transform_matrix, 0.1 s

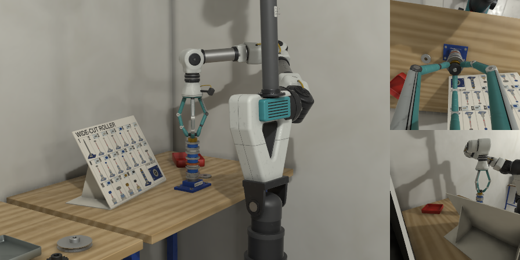R 446 -116 215, 0 0 -100, 24 97 0, 31, tips 0 -22 200, 19 11 200, -19 11 200. Base. Camera -1041 1406 606, 69 -71 -17, -72 -70 0
matrix: -0.970 0.243 0.002 0.446 0.243 0.970 -0.003 -0.116 -0.003 -0.002 -1.000 0.215; gripper: 0.031; thumb: 0.000 -0.022 0.200; index: 0.019 0.011 0.200; middle: -0.019 0.011 0.200
base: 0.000 0.000 0.000

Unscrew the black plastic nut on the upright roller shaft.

matrix: -1.000 0.027 0.001 0.446 0.027 1.000 -0.002 -0.115 -0.002 -0.002 -1.000 0.214; gripper: 0.015; thumb: 0.000 -0.016 0.199; index: 0.012 0.007 0.198; middle: -0.013 0.008 0.198
